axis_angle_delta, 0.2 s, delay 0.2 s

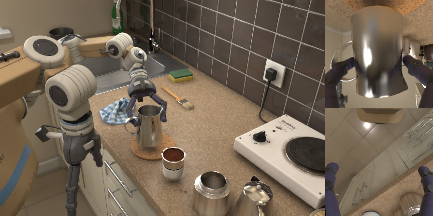R 347 -3 185, 0 0 -100, 0 100 0, 126, tips 0 -74 146, 0 74 147. L 395 358 117, 40 -77 -50, 88 47 -1, 74, tips 0 47 146, 0 -43 146. Camera 604 -466 699, -17 83 -53, 98 20 1

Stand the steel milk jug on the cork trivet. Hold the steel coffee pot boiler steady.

right position: 0.0 0.0 0.0; rotation: 0.70 -0.67 -0.26 0.1
left position: 0.2 2.1 -3.2; rotation: 0.48 -0.86 0.18 0.6; gripper: 5.9; thumb: 0.0 -3.6 -0.8; index: 0.0 5.0 -1.7
